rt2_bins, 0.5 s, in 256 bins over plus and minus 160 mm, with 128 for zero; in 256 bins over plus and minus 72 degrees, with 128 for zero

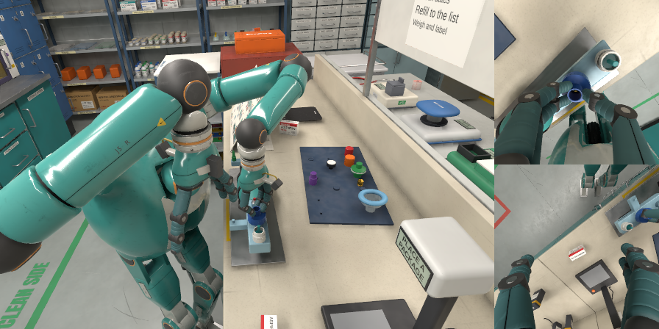R 383 -214 325, 0 0 -100, 0 100 0, 126, tips 0 -75 146, 12 74 147, -12 74 147. L 339 36 132, 0 3 -100, -19 -98 -3, 12, tips 0 15 145, 12 -14 146, -12 -14 146. Base. Camera 671 -517 694, -45 71 -54, 86 51 -5

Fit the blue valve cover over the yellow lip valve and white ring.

0 128 128 128 128 128 128 0 128 128 128 128 128 128 128 128 128 127 129 128 128 128 25 255 128 128 128 128 128 128 128 128 128 128 128 128
